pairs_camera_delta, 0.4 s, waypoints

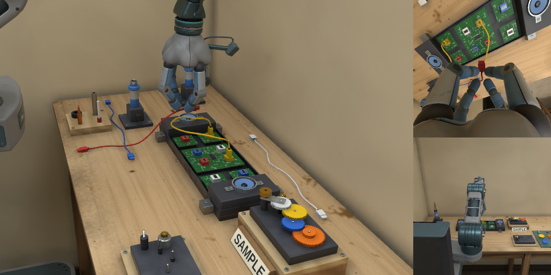R -53 -80 1079, -9 89 45, -77 22 -60, 20, tips 0 -21 157, 20 0 157, 0 17 156, -19 0 156. Base. Camera 1359, 3 -89 -45

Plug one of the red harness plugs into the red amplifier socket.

position x=+19 y=+78 z=-60 rotation rx=+0.3 ry=+9.1 rz=+8.3 grip=-3 thumb thumb_x=+0 thumb_y=+3 thumb_z=-1 index index_x=-4 index_y=+0 index_z=-2 middle middle_x=+0 middle_y=-1 middle_z=+1 ring ring_x=+0 ring_y=+0 ring_z=+0
